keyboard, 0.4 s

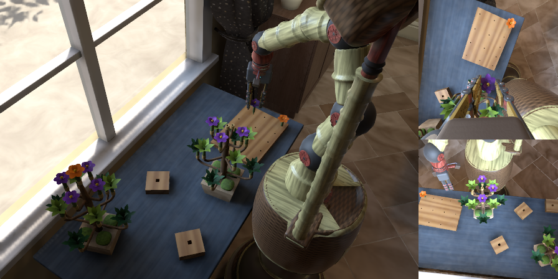R 210 1015 1098, 1 100 0, 98 -1 -21, 33. Base. Camera 1390, 2 75 66, 100 -3 0

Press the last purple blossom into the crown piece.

> a48 r51 s50 e9 x4
